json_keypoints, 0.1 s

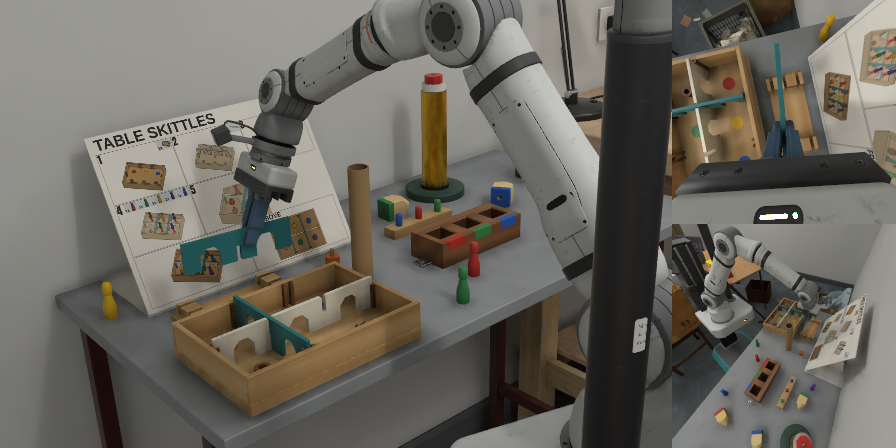R 597 300 124, -5 37 -93, 99 15 0, 5. Camera -613 614 641, 87 -33 -38, -37 -93 -5
{"arm": {"points": [603.0, 255.5, 235.2, 584.0, 298.1, 123.9, 609.2, 302.0, 124.0]}}

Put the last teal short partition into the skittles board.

{"arm": {"points": [568.3, 244.3, 239.7, 561.5, 290.5, 128.7, 581.9, 288.8, 128.6]}}
